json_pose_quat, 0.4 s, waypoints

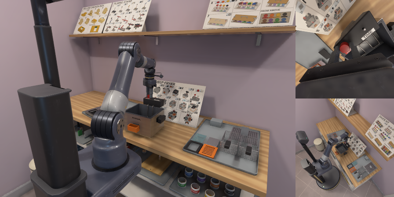R 604 161 198, 0 1 -100, -45 -89 -1, 36. Base. Camera -381 -502 563, 78 54 -31, 57 -82 0
{"arm": {"position": [0.604, 0.161, 0.198], "rotation": [0.004, -0.973, 0.232, 0.002], "gripper": 0.036}, "base": [0.000, 0.000, 0.000]}

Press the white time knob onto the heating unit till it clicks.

{"arm": {"position": [0.590, 0.180, 0.240], "rotation": [-0.003, -0.973, 0.232, 0.000], "gripper": 0.042}, "base": [0.000, -0.001, 0.000]}
